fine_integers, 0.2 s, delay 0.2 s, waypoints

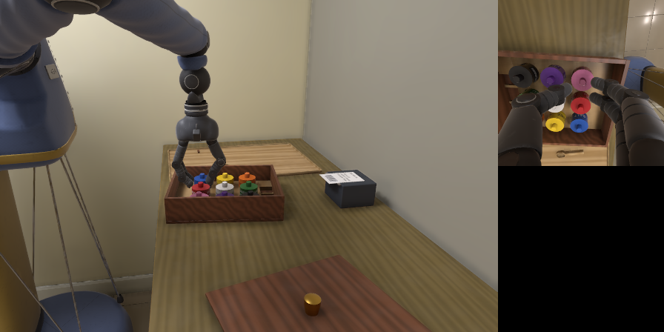R 532 -368 111, 0 0 -100, -97 24 0, 32, tips 0 -27 177, 15 26 178, -15 27 178. Base. Camera 386 -1275 475, 29 90 -34, 95 -30 1
53214,-36771,11135,-19301,24746,-36,3161,0,-2749,17706,1517,2645,17839,-1517,2679,17827,0,0,0

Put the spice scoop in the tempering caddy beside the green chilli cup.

53270,-36813,11030,-19248,24803,11,3174,0,-2762,17735,1517,2627,17813,-1517,2626,17814,3,-2,1
